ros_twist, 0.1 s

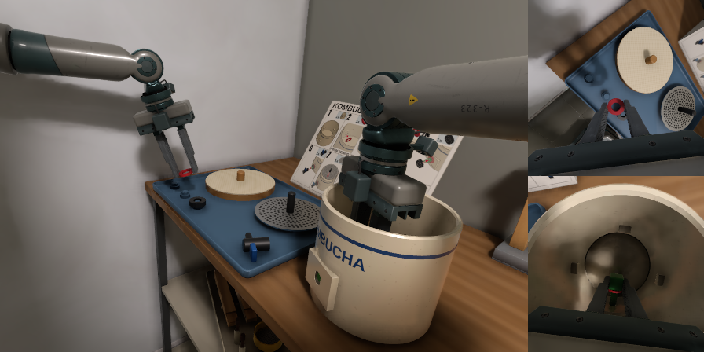R 569 19 64, -1 0 -100, -43 -91 0, 29. L 523 506 90, 28 -12 -95, 75 -59 30, 37. Base. Camera 174 -165 355, 64 68 -35, 74 -67 6

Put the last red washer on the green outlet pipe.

right_twist: {linear: {x: 0.000, y: 0.000, z: 0.000}, angular: {x: 0.00, y: 0.00, z: 0.00}}
right_gripper: {position: 0.019}
left_twist: {linear: {x: -0.070, y: -0.228, z: -0.004}, angular: {x: -0.26, y: -0.52, z: 0.05}}
left_gripper: {position: 0.000}
cmd_vel: {linear: {x: 0.000, y: 0.000}, angular: {z: 0.00}}
